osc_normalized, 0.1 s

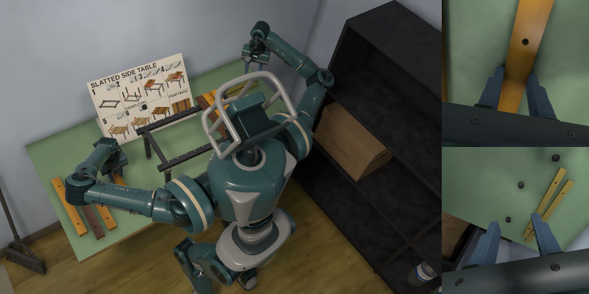R 422 -407 273, 1 0 -100, 82 58 0, 42. L 479 256 16, 0 0 -100, -10 -99 0, 31. Base. Camera -384 540 1416, 41 -42 -81, -64 -77 7

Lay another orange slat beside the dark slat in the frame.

[0.000, 0.000, 0.000, 0.000, 0.000, 0.000, 0.23, -0.001, 0.000, 0.097, 0.000, 0.000, 0.000, 1.00, 0.000, 0.000, 0.000]
